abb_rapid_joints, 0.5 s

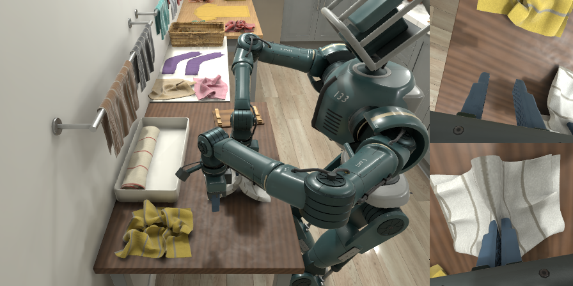R joints 104 7 -114 99 -79 66 -3, 389 29 76, 1 1 -100, -100 0 -1, 3. L joints 106 47 -107 100 -81 83 -121, 472 226 143, 0 1 -100, 14 -99 -1, 32. Torso joints 355. Base. Camera 459 842 819, 1 -80 -61, -100 0 -2
T_ROB_R: MoveAbsJ [104.1,6.9,-113.5,99.0,-79.0,66.5,-3.0], vmax, fine, tool0;
T_ROB_R: g_MoveTo 3.0;
T_ROB_L: MoveAbsJ [105.9,47.2,-107.5,100.3,-80.7,82.7,-121.0], vmax, fine, tool0;
T_ROB_L: g_MoveTo 31.8;
Set_torso [355.4];
Set_base [0.0,0.0,0.0];

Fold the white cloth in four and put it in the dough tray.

T_ROB_R: MoveAbsJ [105.1,7.3,-112.5,99.2,-77.9,67.7,-3.5], vmax, fine, tool0;
T_ROB_R: g_MoveTo 0.0;
